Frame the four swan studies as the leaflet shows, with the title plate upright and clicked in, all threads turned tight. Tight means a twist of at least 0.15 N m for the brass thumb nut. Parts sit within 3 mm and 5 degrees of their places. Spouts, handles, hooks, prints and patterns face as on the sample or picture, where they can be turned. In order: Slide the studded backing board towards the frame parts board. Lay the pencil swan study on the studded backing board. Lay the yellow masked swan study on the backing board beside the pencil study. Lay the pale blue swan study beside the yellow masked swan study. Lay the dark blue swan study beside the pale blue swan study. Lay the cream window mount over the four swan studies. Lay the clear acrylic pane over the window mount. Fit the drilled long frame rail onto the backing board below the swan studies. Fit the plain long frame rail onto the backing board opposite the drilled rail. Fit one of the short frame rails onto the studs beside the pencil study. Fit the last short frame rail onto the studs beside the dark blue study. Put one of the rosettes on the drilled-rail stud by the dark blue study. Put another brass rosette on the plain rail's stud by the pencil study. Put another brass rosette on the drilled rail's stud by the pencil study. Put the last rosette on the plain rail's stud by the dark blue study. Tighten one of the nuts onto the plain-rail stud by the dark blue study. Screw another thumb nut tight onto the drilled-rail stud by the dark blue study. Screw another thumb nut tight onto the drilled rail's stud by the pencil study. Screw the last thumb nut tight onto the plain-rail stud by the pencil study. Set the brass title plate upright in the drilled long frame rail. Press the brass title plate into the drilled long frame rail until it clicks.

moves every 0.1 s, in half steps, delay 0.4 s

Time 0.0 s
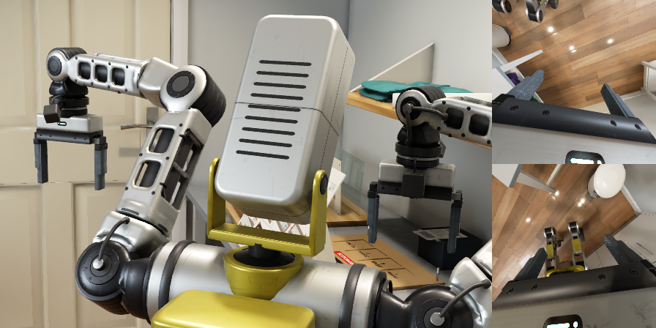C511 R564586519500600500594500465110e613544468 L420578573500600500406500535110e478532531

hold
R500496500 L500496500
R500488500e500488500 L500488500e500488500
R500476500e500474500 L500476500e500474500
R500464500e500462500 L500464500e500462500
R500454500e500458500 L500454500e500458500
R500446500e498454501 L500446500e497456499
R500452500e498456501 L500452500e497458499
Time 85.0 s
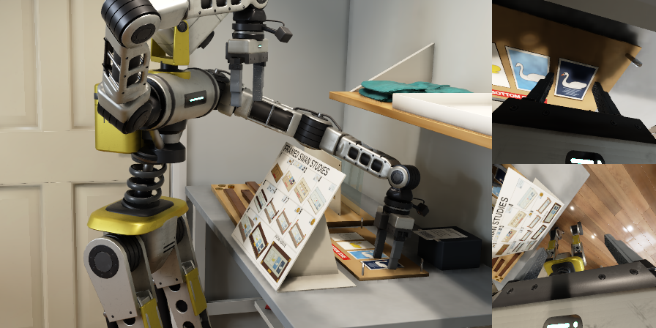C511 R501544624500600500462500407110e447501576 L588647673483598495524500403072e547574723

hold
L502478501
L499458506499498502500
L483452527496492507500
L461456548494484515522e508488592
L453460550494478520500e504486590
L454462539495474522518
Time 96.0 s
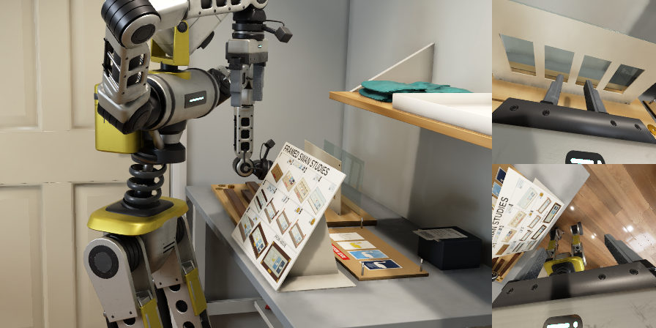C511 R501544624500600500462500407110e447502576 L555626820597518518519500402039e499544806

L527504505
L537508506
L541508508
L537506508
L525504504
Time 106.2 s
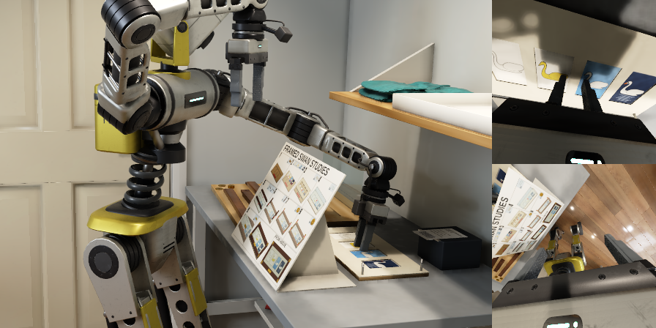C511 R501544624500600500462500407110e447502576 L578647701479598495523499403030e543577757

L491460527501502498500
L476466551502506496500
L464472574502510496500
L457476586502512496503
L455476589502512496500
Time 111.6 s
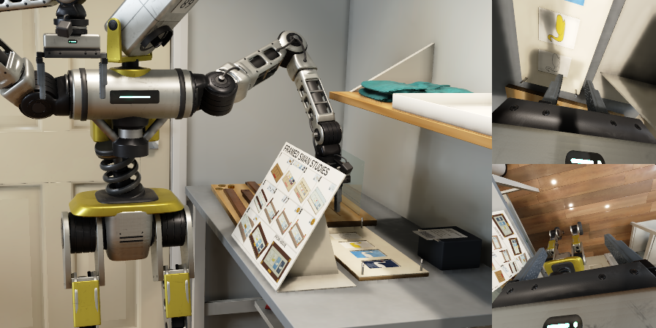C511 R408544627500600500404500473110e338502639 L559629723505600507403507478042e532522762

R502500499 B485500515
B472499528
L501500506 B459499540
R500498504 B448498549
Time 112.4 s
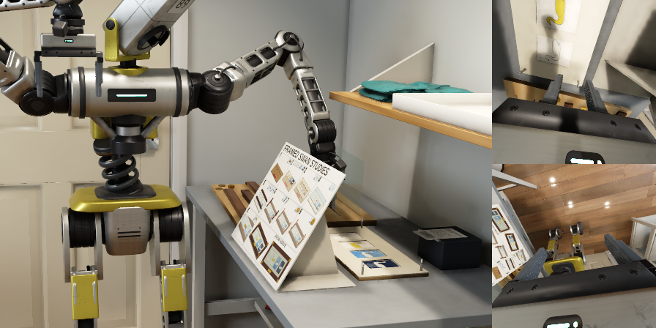C511 R407544639500600500404500472110e336502651 L556629738505600507403507477042e528522776

B448497550
B457498541
B469499530
L501500496 B483500518
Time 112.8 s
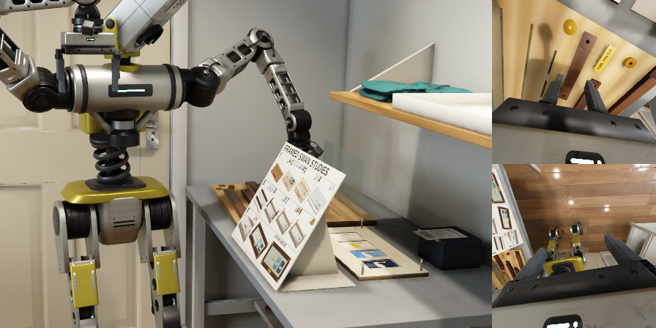C511 R412544662500600500410500456110e341501661 L542630785504600508408507460042e507522818

R502502496
L501500494
L502500496500500500500
hold
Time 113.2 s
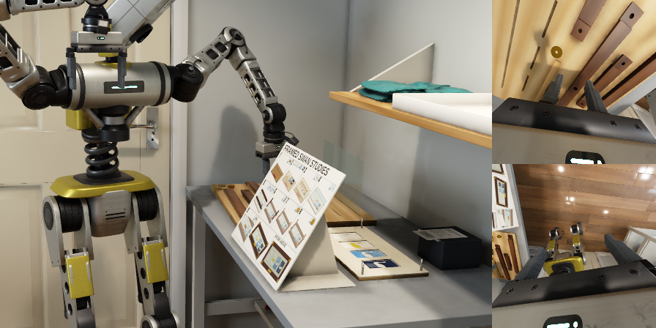C511 R413544680500600500417500444110e343501669 L526629819503600508414507449042e488522846

hold
hold
hold
L520500496498502500500
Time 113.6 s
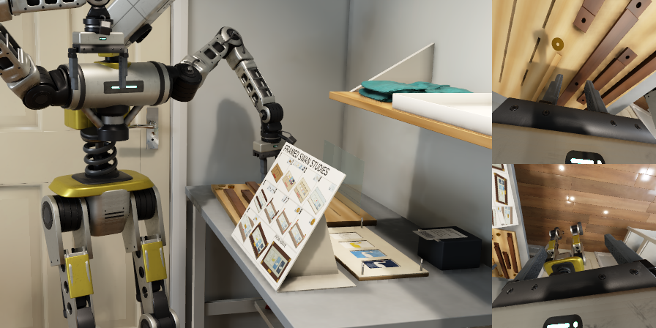C511 R414544680500600500417500444110e343502670 L525629820503600508415507448042e486522848

L541500490498504502500
L565494485498508502500
L583484484496510502500
L589468487496514502500
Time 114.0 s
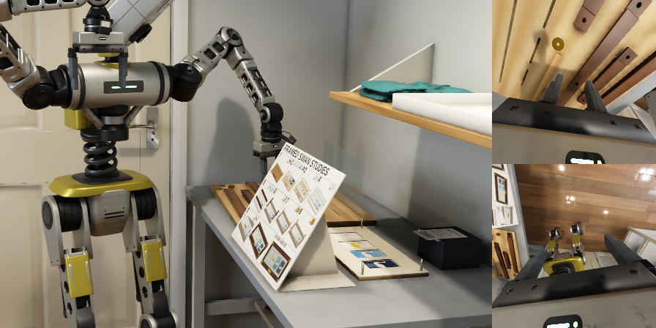C511 R413544680500600500417500444110e343502670 L525629820503600508415507448042e486522848

L587456489496516504500
L582446492494516505500e523526494
L576438494494516503500e520524494
L572432501496518502500
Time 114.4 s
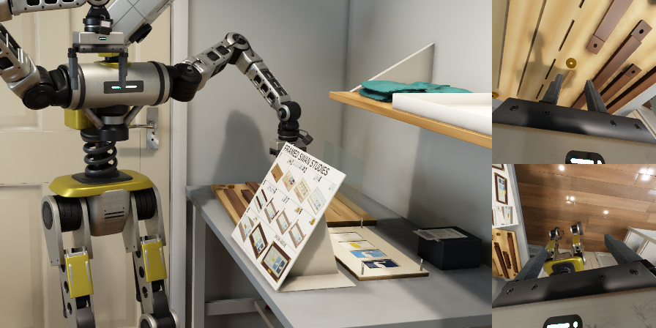C511 R413544680500600500417500444110e343502670 L540627817501600505412504453042e493526847

L569432505496518502500
L569432511496518502500
L570436519498516502500
L569452525500512502500
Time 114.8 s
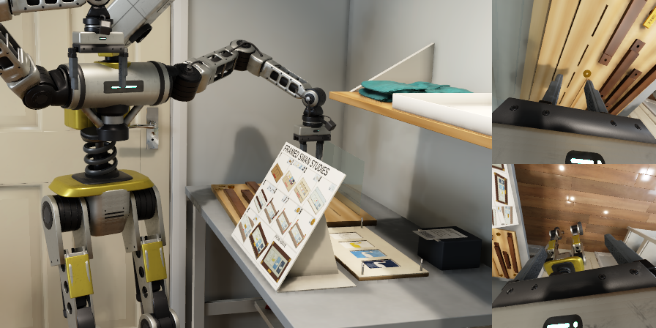C511 R413544680500600500417500444110e343502670 L558615816499600501406499465042e498531845

L563470530500510500500
L549486527
L534498521502502498500
L517502510502502498500
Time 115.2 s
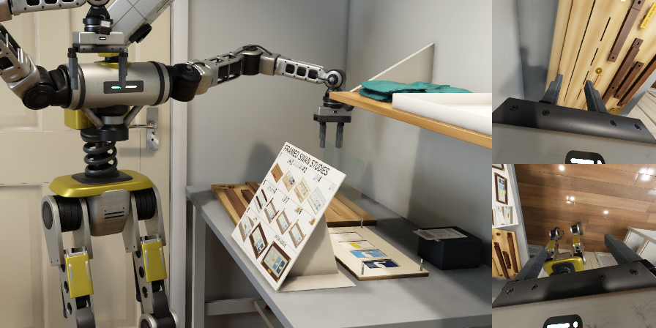C511 R413544680500600500417500444110e343502670 L573600819497600499403497477042e505535840

hold
hold
hold
hold
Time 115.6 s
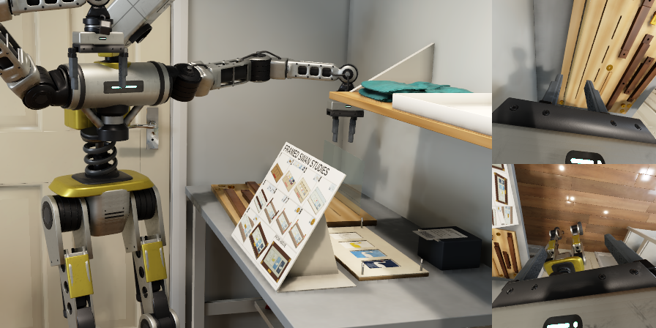C511 R413544680500600500417500444110e343502670 L582598824497600499402497481042e512540834

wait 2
L500520500
L500542500
L498560500
L498566500
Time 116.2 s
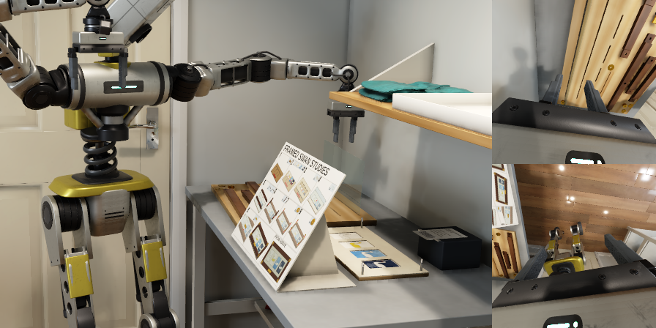C511 R413544680500600500417500444110e343502670 L583598824497600500402497481042e513541834

L498556500
L500538498
L500520500
hold
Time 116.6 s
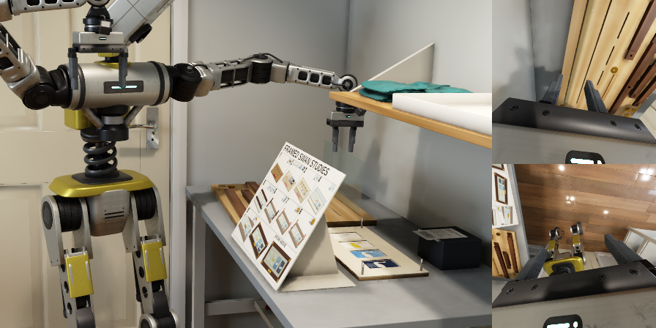C511 R413544680500600500417500444110e343502670 L582608824497600500402497481042e513541833

hold
L500498500500500500460
L500498500500500500460
L500500500500500500463
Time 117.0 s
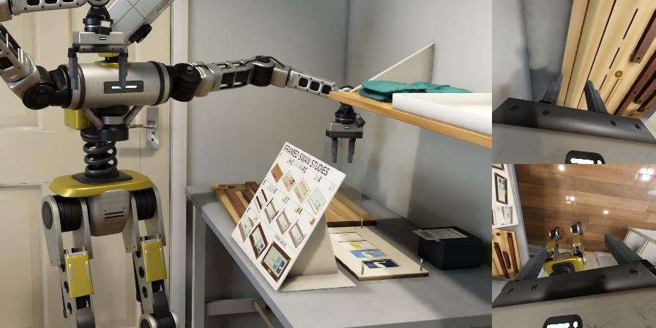C511 R413544680500600500417500444110e343502670 L582615824497600500402497481042e514543832

hold
hold
hold
hold
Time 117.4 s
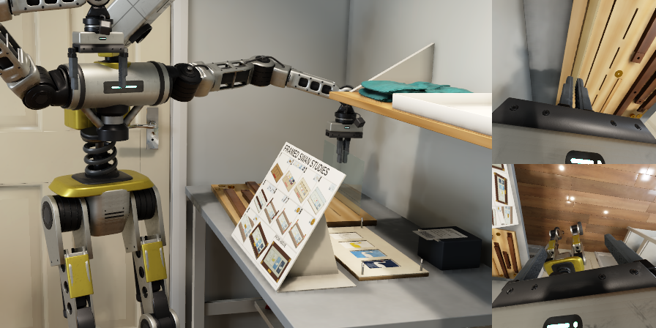C511 R413544680500600500417500444110e343502670 L582615824497600500402497481001e514543832

hold
L502500498
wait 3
L500484500
L500466500
L498446498
L495436490
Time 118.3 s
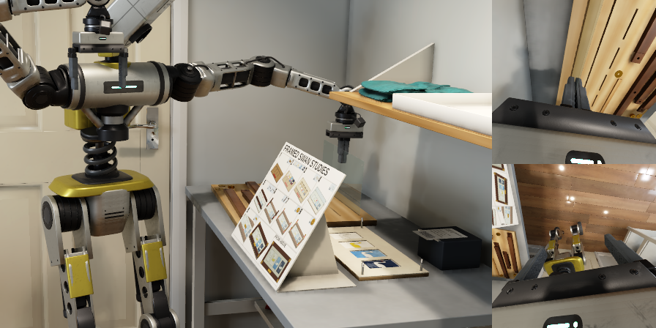C511 R413544680500600500417500444110e343502670 L582615824497600500402497481001e514543832

L484452463e485492514
L471478435500500498500
L463494415
L461496411
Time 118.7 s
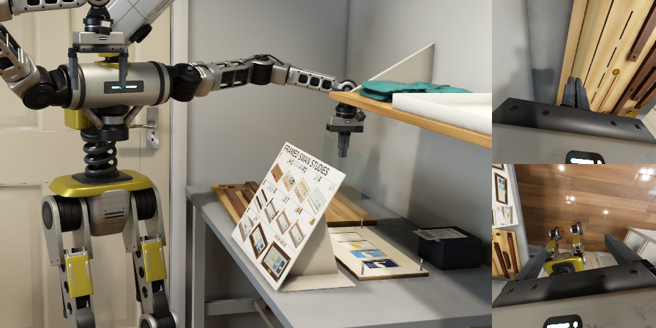C511 R413544680500600500417500444110e343502670 L582608823497600500402497481001e513541833

L461498409
L461500407498500498500
L459500410
L461500413
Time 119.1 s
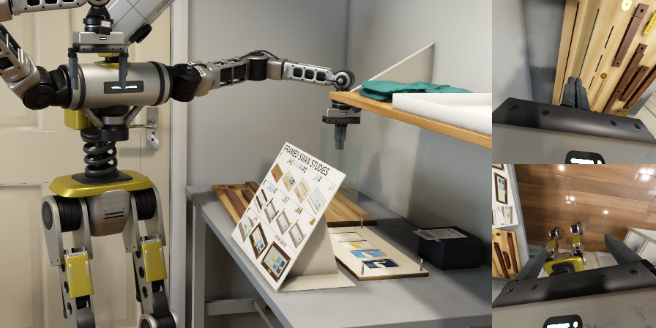C511 R413544680500600500417500444110e343502670 L577602811499600500402499481001e510539836

L466504423500500500500
L474512436
L484528463
L493542487
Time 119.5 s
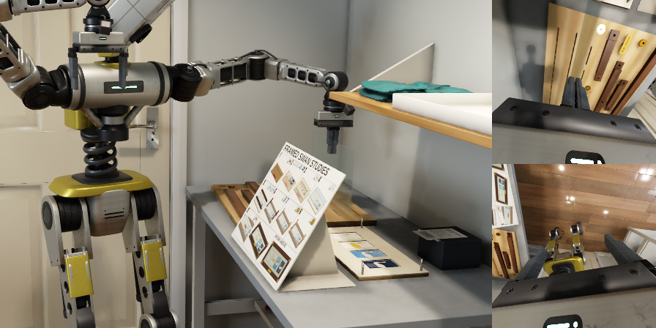C511 R413544680500600500417500444110e343502670 L568602791500600500402500481001e511539835

L498540496
L500528498500500500511
L500514500
hold
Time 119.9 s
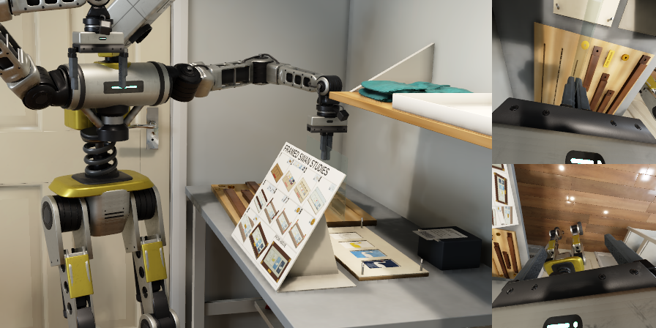C511 R413544680500600500417500444110e343502670 L563605778500600500402500481001e515542831

hold
L500500504
L498498516494500499500
L493496533485500495500
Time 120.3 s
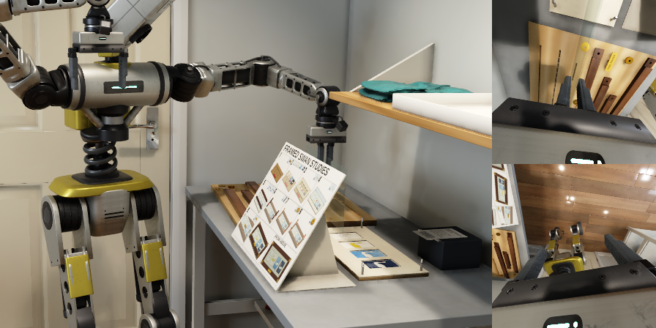C511 R413544680500600500417500444110e343502670 L562611777500600500402500481012e515543831

L489494551475500494500e447460552
L486492566469500495500
L487492570465500493500
L489494567465500493500
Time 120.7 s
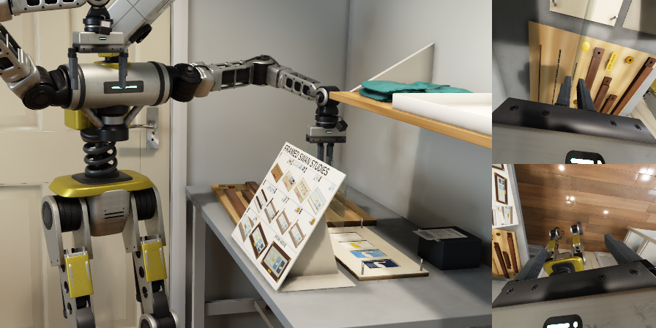C511 R413544680500600500417500444110e343502670 L562611779500600498402500481012e514542832

L488494561465500493500
L489496555465500493500
L491496549465502493500
L492498545465502493500
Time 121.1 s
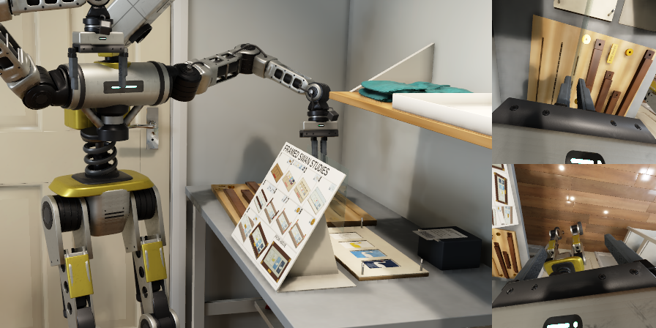C511 R413544680500600500417500444110e343502670 L559610792505597477402500481012e501533843

L494500537465500493500
L493502531465500493500
L494502525465500493500
L496502520465500493500
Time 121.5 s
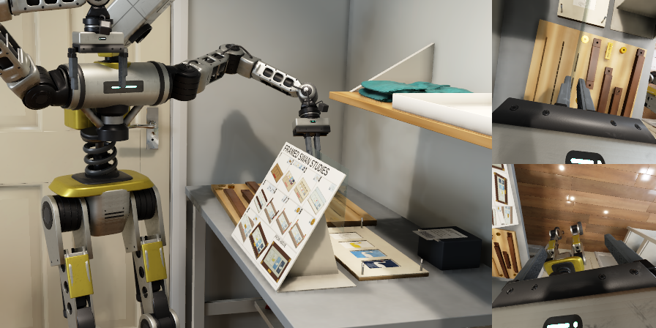C511 R413544680500600500417500444110e343502670 L557609804509587452402500481012e488536852

L498504516465502493500
L497506512465502493500
L499506506465500493500
L500506502465500493500
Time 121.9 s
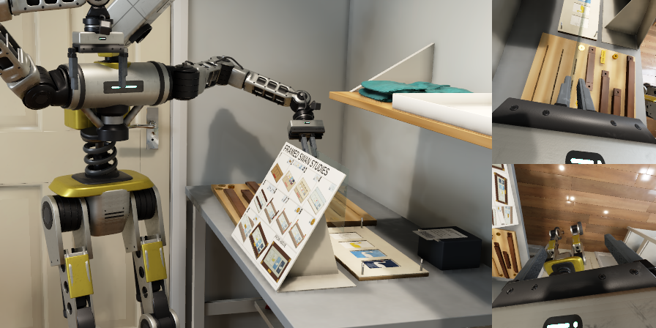C511 R413544680500600500417500444110e343502670 L556609811514571431402500480012e480547856

L500508496465500493500
L501510494465500493500
L501508492465500493500
L501508492467500493500
